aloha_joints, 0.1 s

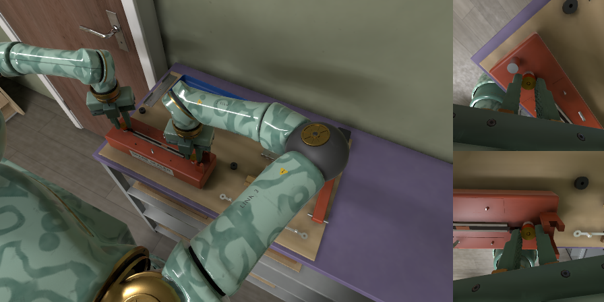R joints 111 25 -109 113 -110 88 46, 408 -79 100, -1 -1 -100, 24 -97 0, 21. L joints 87 43 -83 120 122 -115 -27, 411 161 99, -1 0 -100, 62 -78 -1, 20. Torso joints 314. Base. Camera 101 -322 739, 48 23 -85, 44 -90 1
[1.526, 0.750, -1.444, 2.087, 2.131, -2.012, -0.477, 0.19, 1.930, 0.444, -1.899, 1.980, -1.917, 1.533, 0.798, 0.19, 0.314, 0.000, 0.000, 0.000]

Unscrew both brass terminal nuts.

[1.598, 0.754, -1.526, 2.088, 2.116, -1.935, -0.004, 0.00, 1.964, 0.430, -1.935, 1.978, -1.883, 1.485, 0.318, 0.00, 0.314, 0.000, 0.000, 0.000]
